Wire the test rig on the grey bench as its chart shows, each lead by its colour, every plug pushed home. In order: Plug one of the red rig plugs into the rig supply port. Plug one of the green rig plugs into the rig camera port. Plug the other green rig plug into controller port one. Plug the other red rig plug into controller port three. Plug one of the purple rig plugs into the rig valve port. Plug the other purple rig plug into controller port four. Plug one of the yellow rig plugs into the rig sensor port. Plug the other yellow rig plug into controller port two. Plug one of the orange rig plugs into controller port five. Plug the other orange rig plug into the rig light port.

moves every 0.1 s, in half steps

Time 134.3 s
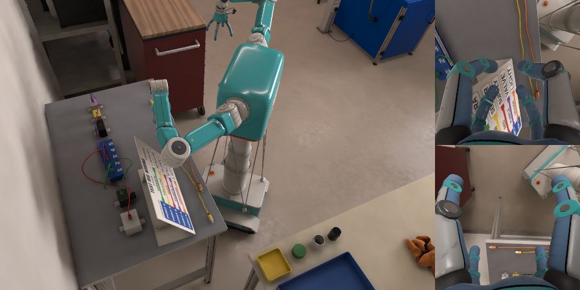C552 R522775672500600500474500403126t500427623i572500623m500572623r428500623e587736703 L461787508497599512552492585039t500526623i526500623m500474623r474500623e480753439

R500498500500498500500 B436500604
L501498501 B440500601
B446500595
B453501584
L496500501 B462501571
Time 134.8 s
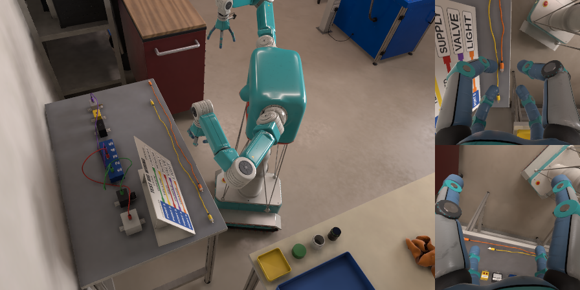C552 R525774656500600500498500400126t500427623i572500623m500572623r428500623e581736700 L503787482494599511532492594039t500526623i526500623m500474623r474500623e540753419

B472502558
L497498502 B483502543
R498500501500502500500 L494500501 B492502528
B497502521
L499498503 B498502524
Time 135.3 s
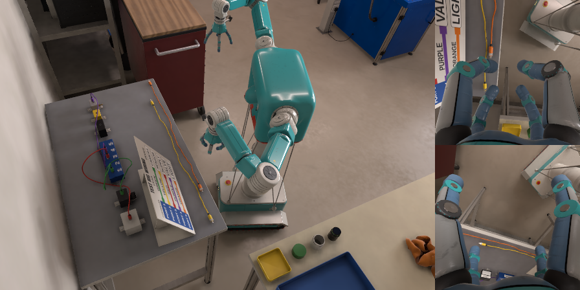C552 R519775649500600500507500400126t500427623i572500623m500572623r428500623e573736699 L516787474493599510522492597039t500526623i526500623m500474623r474500623e562753414

B498503531
B498504540
B499505549
R497498499 B499506558
L499498498 B499507565
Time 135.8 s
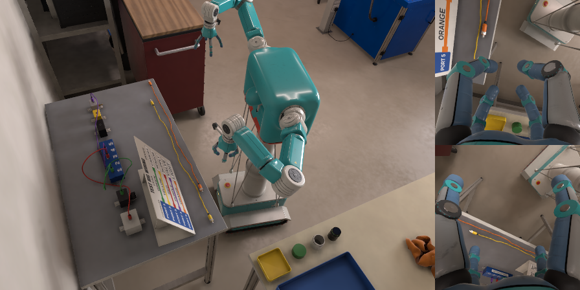C552 R505775636500600500524500403126t500427623i572500623m500572623r428500623e551736694 L531787463492599509505492600039t500526623i526500623m500474623r474500623e584753412

B499508570
R500498500 B499510574
B498512576
R500498498 B498514579
B499517578
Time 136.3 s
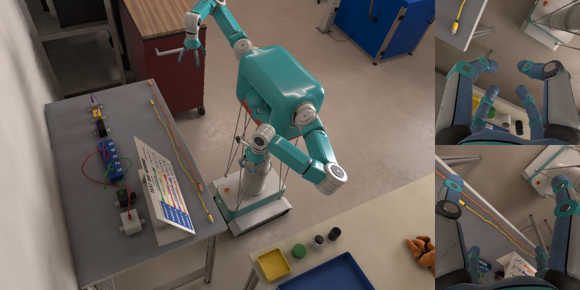C552 R485775609500600500550500414126t500427623i572500623m500572623r428500623e513736678 L559787450490599506477492597039t500526623i526500623m500474623r474500623e623753416

B499519576
B498521575
L502498502 B499523573
B500526571
B502528566
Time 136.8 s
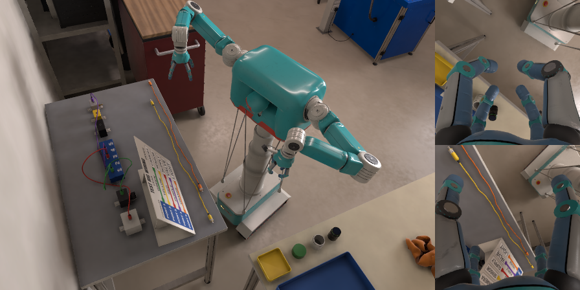C552 R474775580500600500571500430126t500427623i572500623m500572623r428500623e482736654 L587787446488599503452492588039t500526623i526500623m500474623r474500623e659753430

L500498498 B503529560
B504530549
B504532536
R501498503 B504533526
L497498501 B504534517
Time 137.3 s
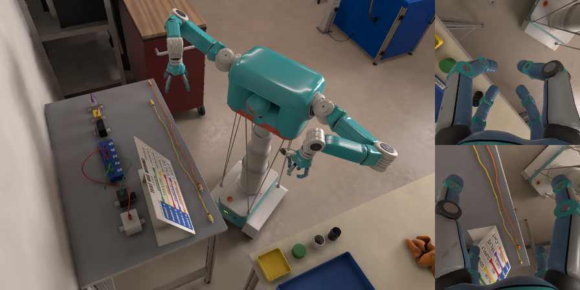C552 R470775561500600500581500442126t500427623i572500623m500572623r428500623e466736633 L604787446488599501439492579039t500526623i526500623m500474623r474500623e679753444

B504535509
hold
R503496503
hold
hold
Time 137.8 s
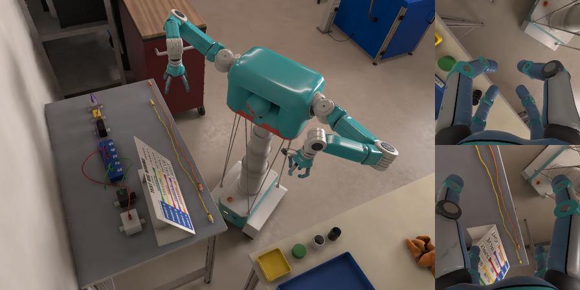C552 R470775560500600499582500443126t500427623i572500623m500572623r428500623e464736631 L604787446488599501438492578039t500526623i526500623m500474623r474500623e680753445

R497500503t500501500i499500500m500499500r501500500 B500500500
R486510516506498501500t500509500i491500500m500491500r509500500
R474524532513496501500t500512500i488500500m500488500r512500500
R454540547520492505500t500511500i489500500m500489500r511500500
R439552555525490507500t500508499i490500499m500490499r510500499
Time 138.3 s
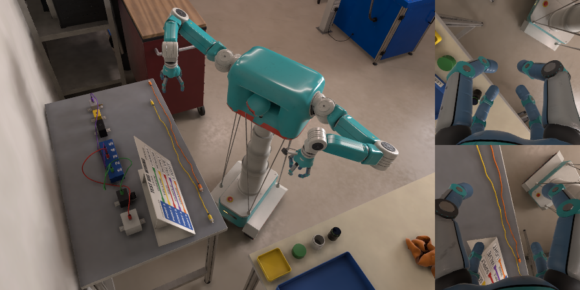C552 R463782567497599511584508447106t500440623i560500624m500560624r440500624e466735633 L604787447488599501438492578039t500526623i526500623m500474623r474500623e680753446

R436554563528490506500t500506500i489500500m500489500r511500500
R439556564528490506500t500505500i489500500m500489500r511500500
R439560560527490508500t500505500i488500500m500488500r512500500
R441564556526490510500t500507500i489500500m500489500r511500500
R445570552526490510500t500508500i489500500m500489500r511500500
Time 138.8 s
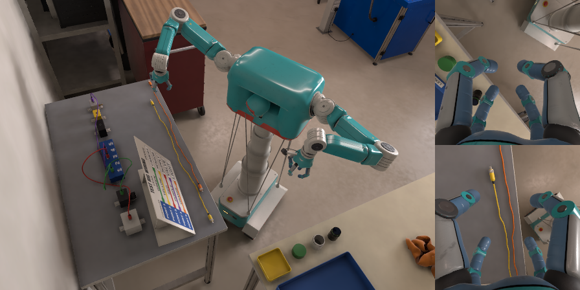C552 R445798583489593534587526459080t500450623i543500623m500543623r457500623e467736635 L604787446488599501438492578039t500526623i526500623m500474623r474500623e680753445

R450576550526490510500t500509500i488500500m500488500r512500500
R454582547526490510500t500508500i488500500m500488500r512500500
R456586543526490510500t500509500i487500500m500487500r513500500
R461588537526488510500t500512500i494500500m500494500r506500500
R467588533525490512500t500512500i494500500m500494500r506500500
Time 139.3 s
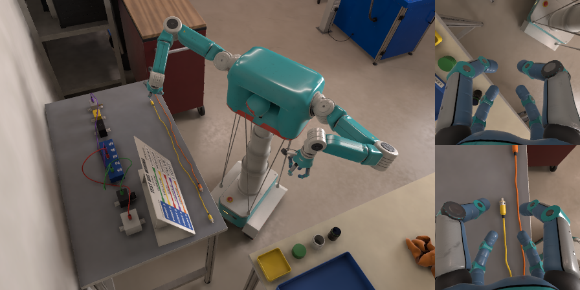C552 R433822595477581554588541475050t500465623i529500624m500529624r471500624e461746631 L604787446488599501438492578039t500526623i526500623m500474623r474500623e680753445

R474572528522492510500t500510500i498500500m500498500r502500500
R482552520515494507500t500508497i485500495m500485495r515500495
R490526511507496503500t500503500i499500500m500499500r501500500
Rt500507498i491500497m500491497r509500497
Rt500501502i506500502m500506502r494500502
